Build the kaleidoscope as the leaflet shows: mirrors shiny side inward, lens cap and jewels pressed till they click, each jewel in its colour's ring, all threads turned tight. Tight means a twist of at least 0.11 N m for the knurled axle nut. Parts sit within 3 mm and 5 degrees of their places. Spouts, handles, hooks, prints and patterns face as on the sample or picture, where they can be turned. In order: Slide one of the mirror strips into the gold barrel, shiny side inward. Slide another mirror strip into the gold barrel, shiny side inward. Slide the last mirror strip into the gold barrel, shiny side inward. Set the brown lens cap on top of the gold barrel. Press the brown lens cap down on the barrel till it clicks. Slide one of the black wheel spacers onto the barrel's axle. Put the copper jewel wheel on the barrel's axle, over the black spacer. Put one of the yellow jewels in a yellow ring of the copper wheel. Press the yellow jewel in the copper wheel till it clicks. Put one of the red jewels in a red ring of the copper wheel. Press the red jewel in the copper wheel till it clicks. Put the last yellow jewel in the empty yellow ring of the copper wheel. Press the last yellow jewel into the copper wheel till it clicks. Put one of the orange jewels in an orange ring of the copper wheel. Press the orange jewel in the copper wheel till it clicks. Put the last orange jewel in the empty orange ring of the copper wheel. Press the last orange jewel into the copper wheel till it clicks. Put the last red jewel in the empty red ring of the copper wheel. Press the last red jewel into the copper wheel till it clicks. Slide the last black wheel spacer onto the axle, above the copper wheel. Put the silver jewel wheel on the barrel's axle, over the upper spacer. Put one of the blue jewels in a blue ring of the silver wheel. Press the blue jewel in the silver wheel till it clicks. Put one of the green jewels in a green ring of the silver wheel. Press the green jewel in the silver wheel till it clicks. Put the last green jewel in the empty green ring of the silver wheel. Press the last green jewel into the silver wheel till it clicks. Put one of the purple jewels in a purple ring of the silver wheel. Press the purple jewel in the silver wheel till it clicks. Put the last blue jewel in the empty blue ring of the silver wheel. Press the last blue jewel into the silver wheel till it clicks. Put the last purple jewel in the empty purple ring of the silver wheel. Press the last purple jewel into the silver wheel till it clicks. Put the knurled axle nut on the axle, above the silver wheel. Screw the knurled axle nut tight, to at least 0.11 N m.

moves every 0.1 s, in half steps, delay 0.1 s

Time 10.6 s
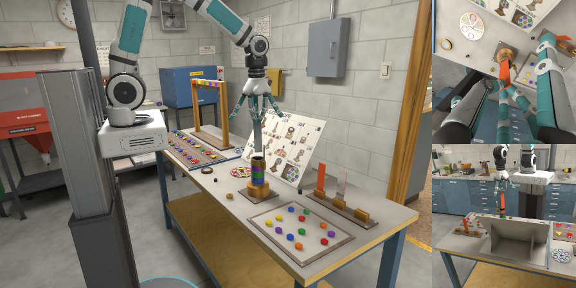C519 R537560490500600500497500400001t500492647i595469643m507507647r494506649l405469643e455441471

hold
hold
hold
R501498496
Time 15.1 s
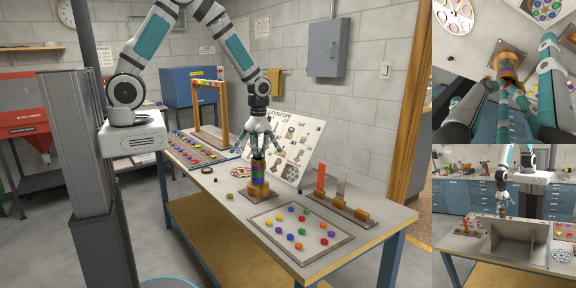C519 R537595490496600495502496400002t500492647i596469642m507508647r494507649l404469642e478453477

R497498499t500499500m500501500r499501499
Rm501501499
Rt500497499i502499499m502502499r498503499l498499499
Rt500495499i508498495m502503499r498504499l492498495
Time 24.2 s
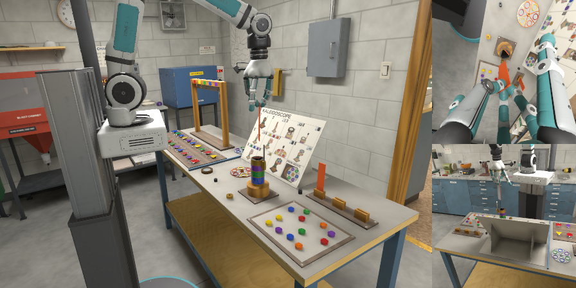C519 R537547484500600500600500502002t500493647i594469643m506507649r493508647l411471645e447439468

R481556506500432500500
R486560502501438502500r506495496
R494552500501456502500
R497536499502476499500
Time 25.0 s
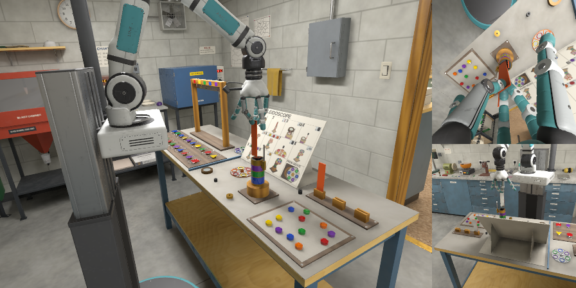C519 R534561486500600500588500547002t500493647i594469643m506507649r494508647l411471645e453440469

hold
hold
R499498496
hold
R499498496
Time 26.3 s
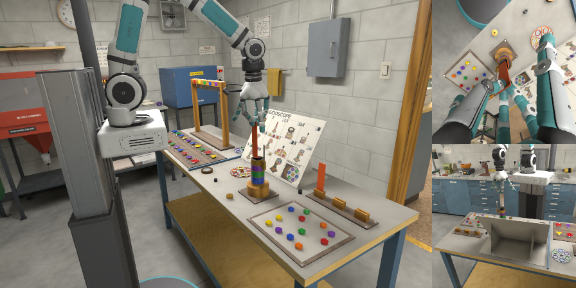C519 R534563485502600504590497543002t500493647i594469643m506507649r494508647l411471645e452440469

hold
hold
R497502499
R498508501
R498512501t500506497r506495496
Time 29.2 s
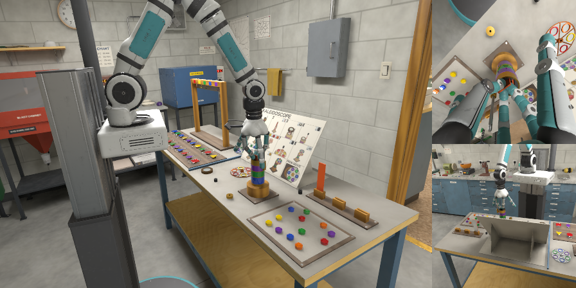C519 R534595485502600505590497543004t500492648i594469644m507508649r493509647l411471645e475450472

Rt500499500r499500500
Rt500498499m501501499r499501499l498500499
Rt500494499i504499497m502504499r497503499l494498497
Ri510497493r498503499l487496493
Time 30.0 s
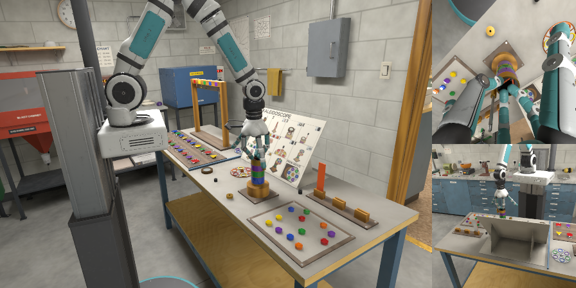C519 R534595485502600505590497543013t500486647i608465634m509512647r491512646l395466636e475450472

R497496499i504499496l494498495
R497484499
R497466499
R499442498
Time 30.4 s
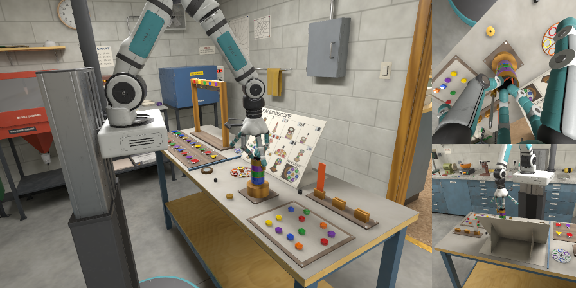C519 R534592485502600505590496543012t500486647i612464630m508512647r492511646l387464629e472448472

R499424498t500499500m501501500r499501501
R501418497t500495500m503504500r497504501
R509428495498498501500t500492500m505506500r495507500
R532454490t500489500m506508500r494509500
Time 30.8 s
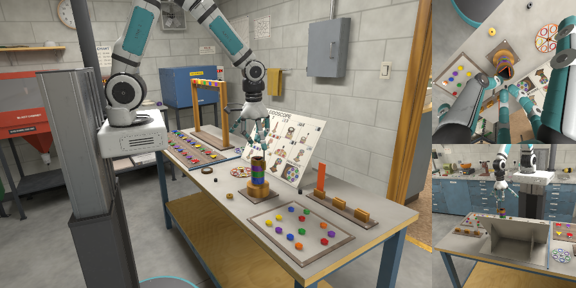C519 R535578485502600505590496543017t500483647i613464629m510514647r490513647l387464629e463444470

R560478485t500491500m505507500r494508500
R584494480499498503500r496505500
R600502477m502503500
R603506475498498501500
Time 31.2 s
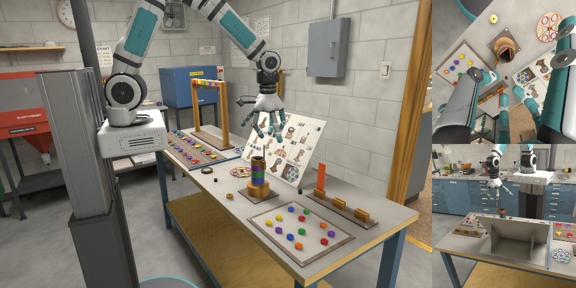C519 R549573482500600503589498545037t500473647i613464629m515521647r485521647l387464629e468446470

R603510474497498499500
R601514474497498499500
R602518476497498499500
R600524477497498499500
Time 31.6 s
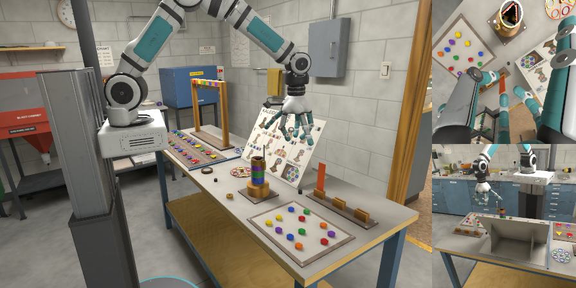C519 R572576477500600502589500546038t500473647i613464629m516522647r484522646l387464629e484456469

R595528476497498499500
R579528479497498499500
R558526486
R531524492
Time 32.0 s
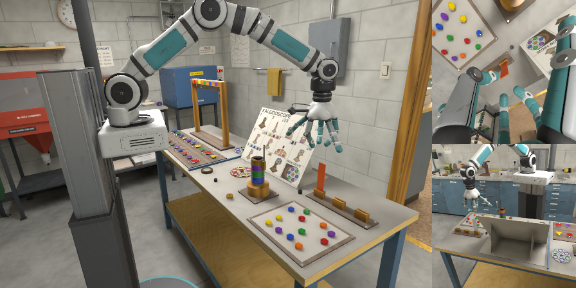C519 R591582472499600500588501547038t500473647i613464629m516522647r484522646l387464629e499472468

R510524497
R500516500
R498504501
hold
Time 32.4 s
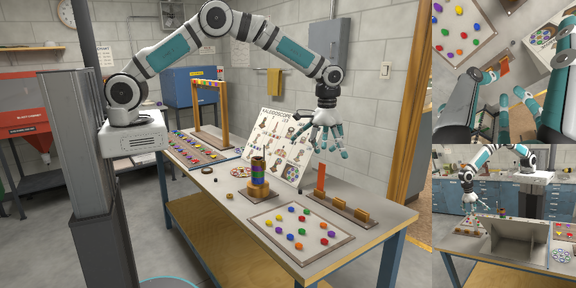C519 R594587472500600500588500547038t500473647i613464629m516522647r484522646l387464629e503477468

hold
R497498499
R497500499t500502500m499498500r501499500
R497514499500498500500t500506500m497496500r503496500
R500530500t500509500m495493500r505493500
R501550502500498500500t500506500m494492500r506491500
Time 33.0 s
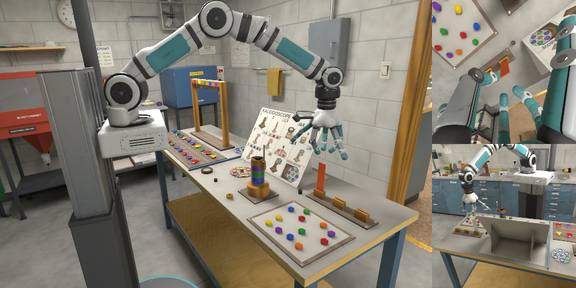C519 R594589472500600500588500548032t500476647i613464629m514520647r485520647l387464629e503478468

R501562502t500506500m497495500r503496500
R500554500t500505500m497496500r503496500
R499534498t500505498i499500501m498497498r502498498l501500501
R497514499t500502500i500499500m499498500r501499500l500500499
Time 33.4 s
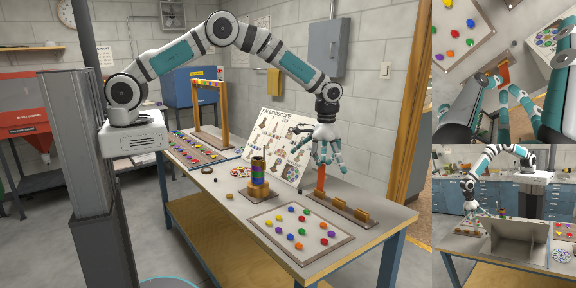C519 R594601472500600500587500548017t500484647i613464629m510513647r490514647l387464629e507484468

R496504499500502500500t500504500m497497500r502497500
Rm497497501r502497501l499500499
Rt500505500m497496500r503496500
Rt500505500i500501500m497495500r503495500l497499497
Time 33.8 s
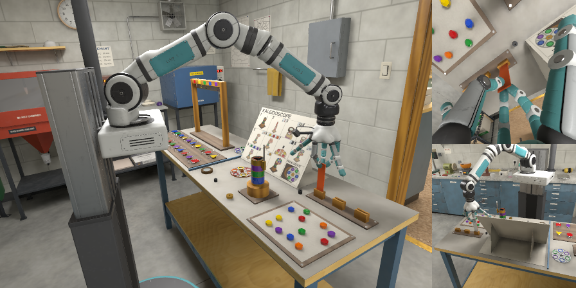C519 R594602472499600500588501548009t500488647i613463629m507510647r492511647l390464632e508485468

Rt500505500m496494501r504495500
Rt500505500m495494502r504495501
Rt500502499m497497498r505494501
R497496499t500505497i498500502m495495494r504496496l498499498
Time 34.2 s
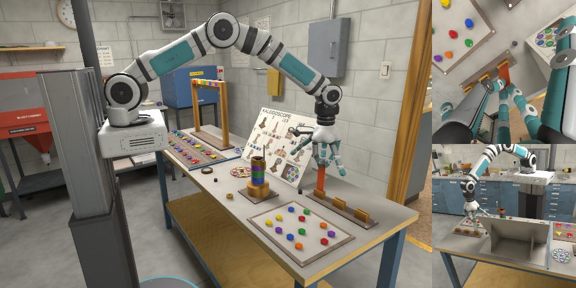C519 R594602472500600500588500548003t500492648i613464629m506508651r493508650l390464632e508485468

R499484498t500508494i494502505m494493492r506494492l502500501
R499468498l505502504
R497452499t500507496i494502505l507502505
R496440499500496500500i494502505r505494496l505502504
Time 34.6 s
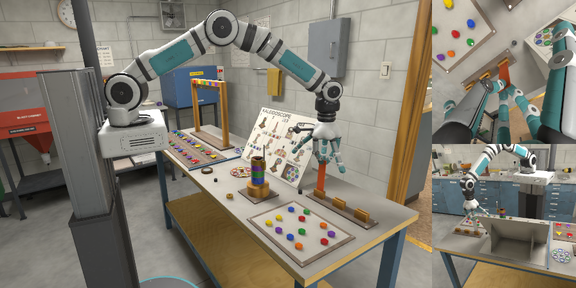C519 R594598472499600500588501548002t500493646i607465634m506507648r493508647l396466637e507484468

R495428504500476500500i494502505r505494496
R490420507500452500500i494502504
R478424522500438500500i494502504l499500499
R461434536500430500500i493502504
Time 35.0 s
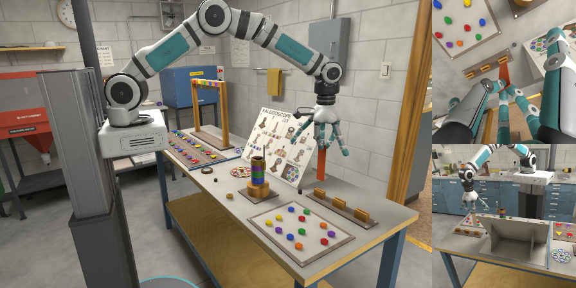C519 R593582473500600500574500567002t500493647i601468639m506507648r493508648l401468641e502476468

R444446549500428500500i493502504
R434456555500428500500i493502504l498499498
R427462553501428502500i494502503
R423464541501428502500
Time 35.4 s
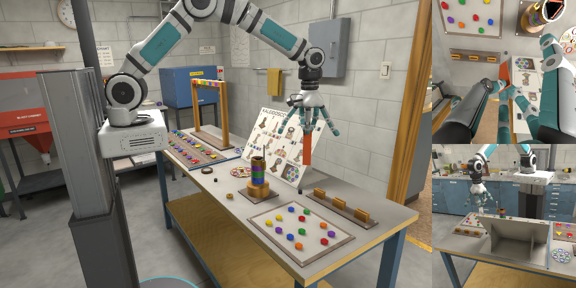C519 R581572484500600500529500596002t500493647i593470643m506507648r493508648l405469643e492464472

R421464527500430500500
R418462518500430500500
R414462506501428502500
R412462494501428502500
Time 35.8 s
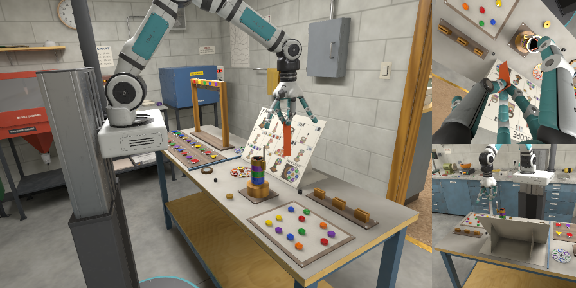C519 R564564490501600500477501597002t500493647i590471645m506507648r493508648l405469643e478452474

R410462482501428502500
R410466474501430502500
R425482476501436502500
R448500481501444502500
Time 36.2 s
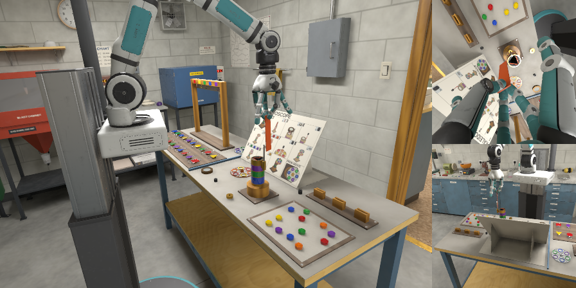C519 R545557487501600500431500572002t500493647i590471645m506507648r493508648l405469643e460443471

R474518490501462502500
R490526495500478500500
R497518497
hold
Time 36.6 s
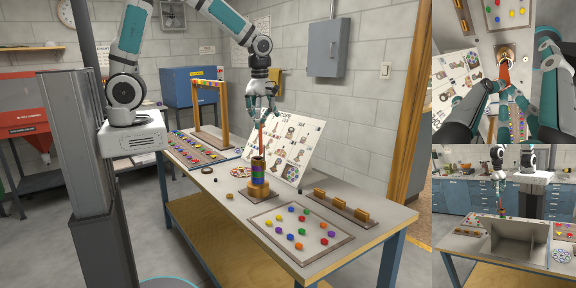C519 R540561485500600500415500553002t500493647i590471645m506507648r493508648l405469643e456441470

hold
R497506497
R496514495
R496518495
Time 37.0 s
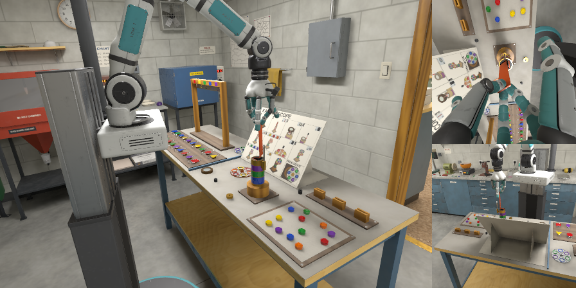C519 R539563485500600500415500553002t500493647i590471645m506507648r493508648l405469643e457441470

R497516497
R497512499
R497508499
R497504499
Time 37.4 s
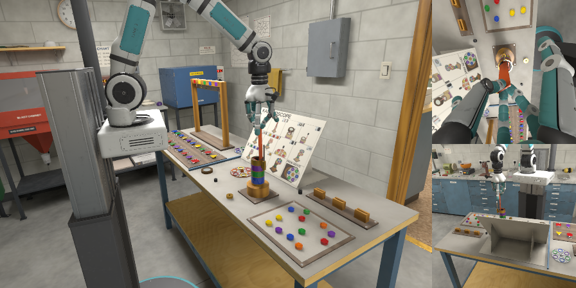C519 R539566485500600500415500553002t500493647i590471645m506507648r493508648l405469643e459442470

hold
Ri499500501m495493496
hold
R499500498
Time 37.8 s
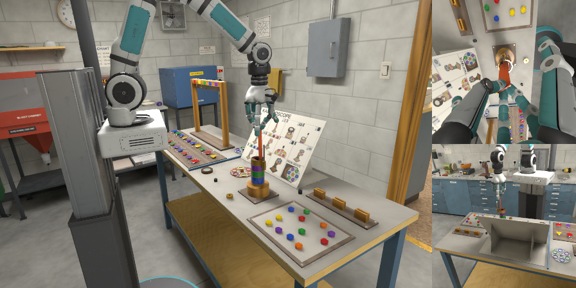C519 R539566485500600500415500553002t500493647i590471645m506507648r493508648l405469643e459442470

R501510497499500503500
R502524499
R502542499499502503500
R500558500
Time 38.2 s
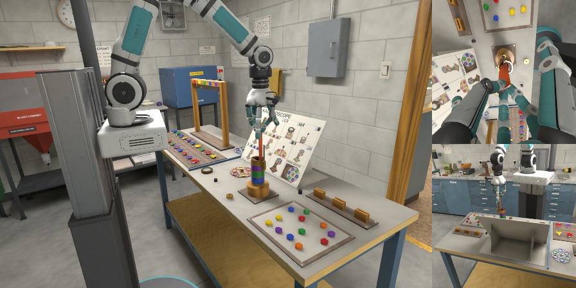C519 R540570485499600499415499553002t500493647i589471646m506507648r493508648l405469643e462443471

R497570499
R497576497
R497574497
R497564499
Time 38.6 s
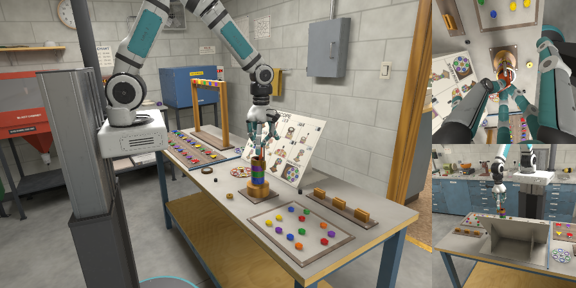C519 R540586485498600499415499553002t500493647i589471646m506507648r493508648l405469643e471448473

R497544499
R499526498
R499512496
hold
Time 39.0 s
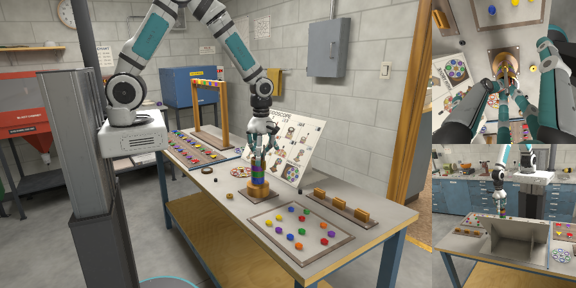C519 R540595485498600499415499553002t500493647i589471646m506507648r493508648l405469643e478453474

R497498499
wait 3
Rt500503498m498497498r503497498l497499498
R499500498t500501500m500499500r500499500l499500500
Rt500499500m500501500r500501500
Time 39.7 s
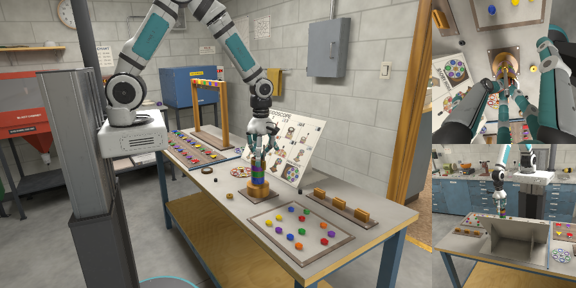C519 R540595485498600499415499553002t500492647i589471646m506507648r493508648l405469643e478452474

Rm500501500r499501500
Rt500499499m500501499
Rt500499499i502500499m501501499r499501499
Rt500495499i506498497m503504499r498503499l496499497
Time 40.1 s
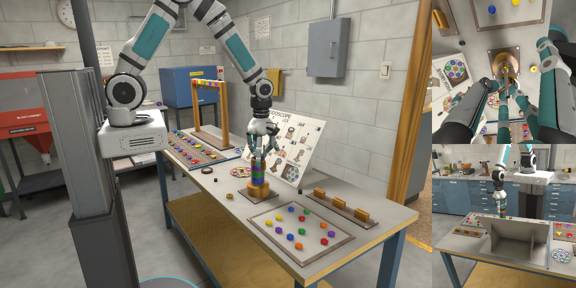C519 R540595485498600499415499553006t500491647i589471646m507509649r492509648l405469643e479453474

Rt500495500i513496492m502503499r499502499l490497493
Ri513496492l487496491
Ri513496491r501501500l488496490
Ri512496491l494498495
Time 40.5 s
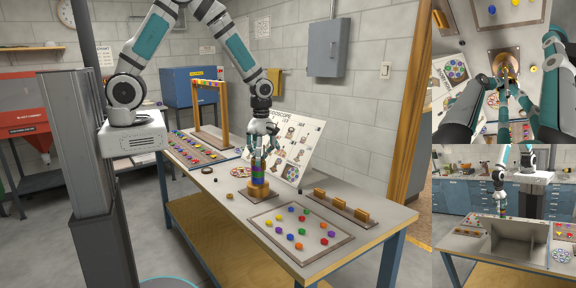C519 R540595485498600499415499553013t500486646i599468640m509511647r491511647l397467637e479453474

Ri509497492m499500500r501500500l496498497
Rl496498497
R497490499i502499498l496498496
R497478499i504499496l496499496
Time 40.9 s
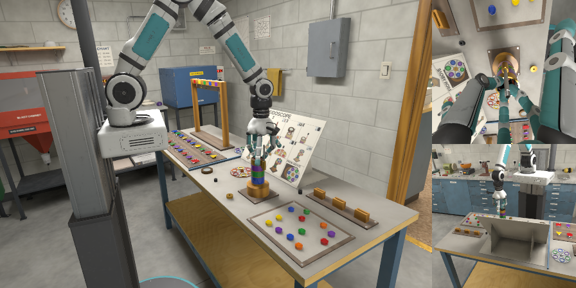C519 R540595485498600499415499553013t500486646i610464632m508512647r492512647l391464633e479453474

R497456499i504499496
R499440496501500497500i503499497l496499497
R499434496i502499498l497499498
R497436499l497499497
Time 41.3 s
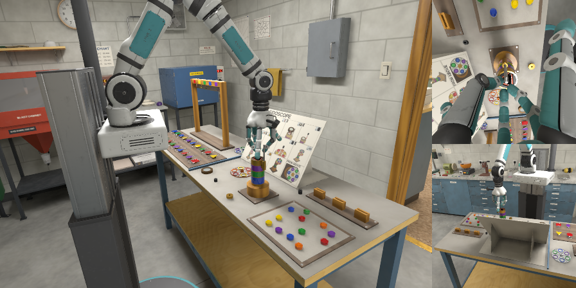C519 R540587485499600499415500553012t500486646i610464632m508512647r492511647l390464632e473449473

R498452501i503499497l499500499
R499470498
R499486498
Rl498499498
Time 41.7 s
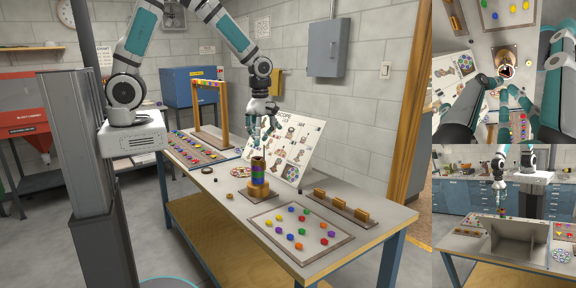C519 R540577485499600500415500553012t500486646i611464631m508512647r492511647l389464631e466445472

hold
hold
R497498497t500497502i501500499m502503501r498503501l501500500
Rt500478507i495502504m513518506r487518506l507502506
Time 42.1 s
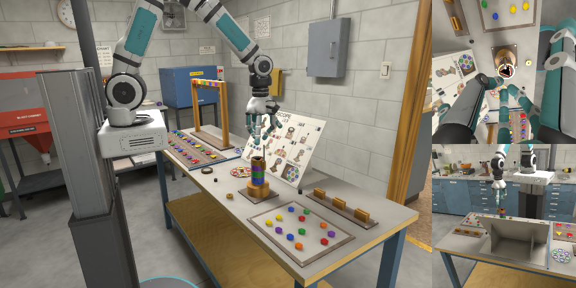C519 R540576485499600500415500553012t500486646i611464631m508512647r492511647l387463629e466445472

Rt500452507i485505511m529540507r471540507l517505513
Rt500440501i479507513m539553500r462553500l521507513
Rt500448494i482506509m533545494r467546494l518506509
Rt500468492
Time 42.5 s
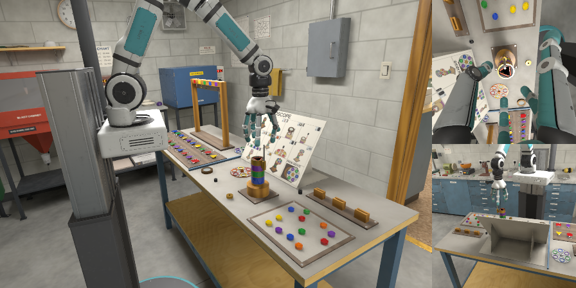C519 R540576485499600500415500553097t500442654i595469643m533545655r467545655l405469643e466445471

hold
hold
hold
R498500501t500501500i499500500r500500499l501500500
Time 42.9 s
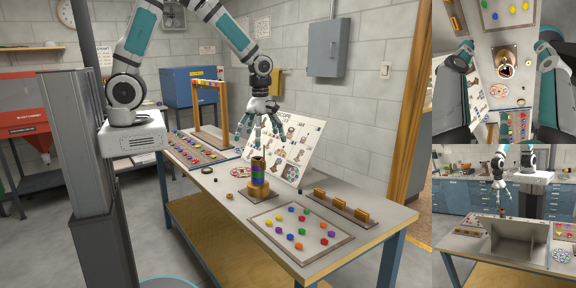C519 R540576485499600500415500553158t500411647i585473647m552572647r448572647l415472647e466445471

R490504507501502497500t500510500i496501500m498498499r502497499l504501500
R477508520501504497500t500513500i493502500m496495500r504494500l507503500
R456516541500508500500t500511500i491503500m495492500r505493500l509503500
R442524561500514500500t500507500i490503500m494492500r506492500l510503500
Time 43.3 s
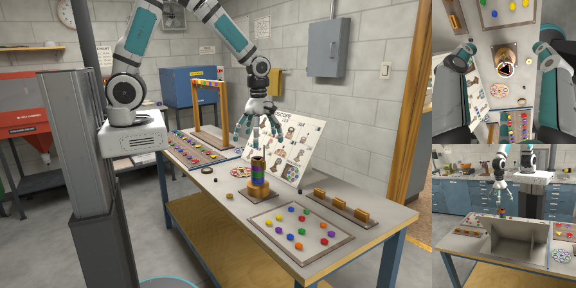C519 R538577487500600500416500555152t500419647i581474647m550570647r450569647l419473647e465445472

R433528572500516500500t500505500i490503500m494491500r506491500l510503500
R429530575500516500500t500504500i490503500m494492500r506491500l510503500
R429532573500516500500t500504500i490503500m494492500r506491500l510504500
R429536573503516501500t500505500i489504500m494491500r507491500l511504500
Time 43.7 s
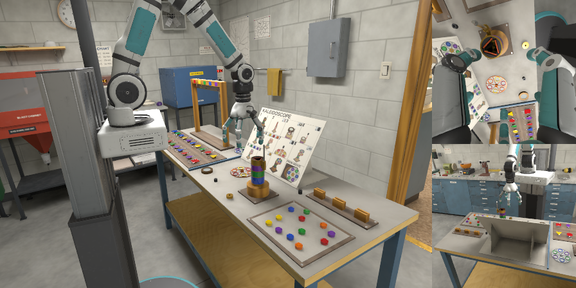C519 R524584502500600499423501564130t500427647i569478647m543559647r457559647l431477647e462444478

R428538571503516501500t500506500i489504500m494491500r507491500l511504500
R430540571502516499500t500507500i489504500m494491500r507491500l511504500
R432544570502516499500t500508500i489503500m494491500r507491500l511503500
R434548569503516501500t500508500i490503500m493491500r507491500l510503500
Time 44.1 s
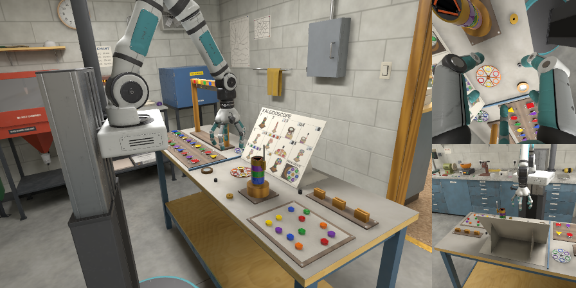C519 R507593520501600499432501573105t500435647i555483647m535548647r466547647l445483647e461446489

R435552567501516502500t500509500i495501500m497496500r503496500l505501500
R435554565502516499500t500508500i496501500m497496500r503496500l504501500
R437556564502516499500t500509500m498497500
R438558562503516501500t500505500l502501500
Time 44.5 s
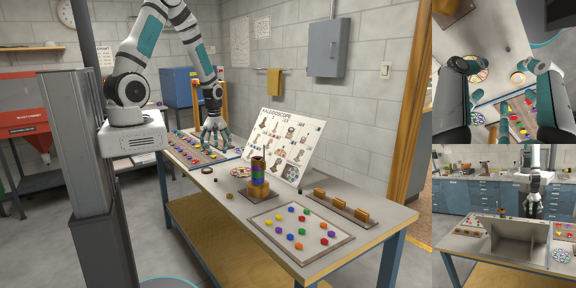C519 R495604534500600499440501580089t500445647i548484647m530542647r471541647l452484647e462451499

R448554554503516501500t500505500
R459546542502512499500t500503499i494502499m496495499r503495499l506502499
R476536524502506499500t500502500i499500500m499499500r500499500l501500500
R489530506
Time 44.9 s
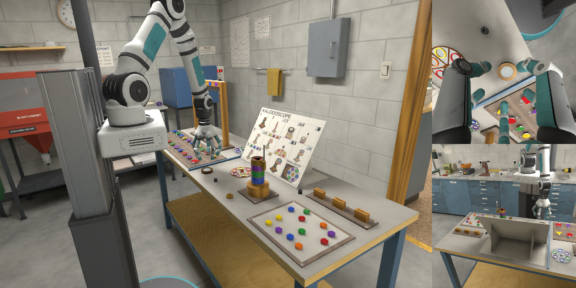C519 R484615546500600499450501586080t500451647i545485647m528539647r472539647l455485647e461459513

R497516499m501502500
R499504498r499501500
Ri501500500l499500500
hold
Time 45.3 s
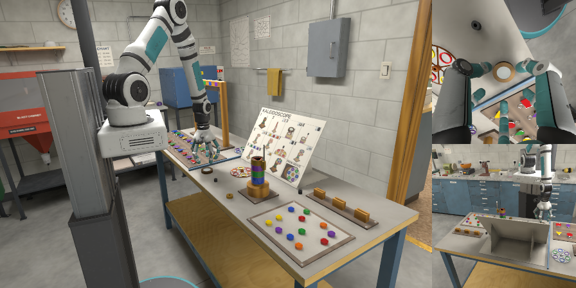C519 R483620547500600500450500587080t500452647i545485647m528539647r472538647l455485647e463462516

R499500498t500502500i498501500m499498500r501498500l502501500
R499514498r501499500l502501500
R499530498500502500500t500505499i493502499m496494499r504494499l507502499
R499550498t500502500i499501500m499499500r501499500l501500500
R499562498500502500500t500502500i498501500m499498500r501499500l502501500
